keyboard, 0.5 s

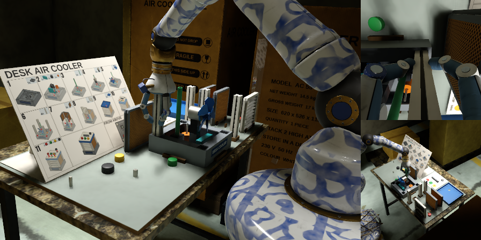R -48 320 940, -2 100 0, -48 -1 88, 21, tips 0 -17 146, 18 11 146, -15 9 144. Base. Camera 437, 2 32 95, 100 -6 0

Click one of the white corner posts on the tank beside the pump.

> r15 z5 thumb 0 -25 12 index 31 18 18 middle -27 15 16
